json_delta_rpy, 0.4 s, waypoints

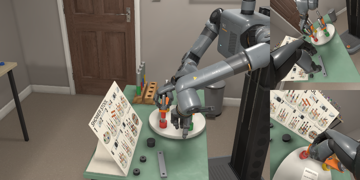R 482 80 164, -1 1 -100, 92 -38 -1, 29, tips 17 25 123, 26 69 124, 6 71 124, -14 43 56. L 485 400 232, 1 0 -100, 0 100 0, 49, tips 17 -14 123, 27 -79 125, 6 -79 125, -13 -40 67. Base. Camera 801 1314 916, -12 -88 -46, -99 15 -3

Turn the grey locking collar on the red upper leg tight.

{"right": {"position": {"x": 0.2, "y": -1.0, "z": -2.2}, "rotation": {"roll": -1.1, "pitch": 0.3, "yaw": -6.5}, "grip": 0.14, "thumb": {"thumb_x": 3.1, "thumb_y": 28.1, "thumb_z": -9.0}, "index": {"index_x": -1.0, "index_y": -11.4, "index_z": -2.6}, "middle": {"middle_x": 0.0, "middle_y": -13.5, "middle_z": -4.7}, "ring": {"ring_x": 0.2, "ring_y": -0.4, "ring_z": 0.7}}, "left": {"position": {"x": 0.8, "y": -0.6, "z": -0.2}, "rotation": {"roll": 0.0, "pitch": 0.1, "yaw": 0.0}, "thumb": {"thumb_x": -0.1, "thumb_y": -0.1, "thumb_z": 0.0}, "index": {"index_x": 0.3, "index_y": -0.3, "index_z": 0.0}, "middle": {"middle_x": 0.0, "middle_y": -0.1, "middle_z": 0.0}, "ring": {"ring_x": 0.0, "ring_y": 0.0, "ring_z": 0.1}}}
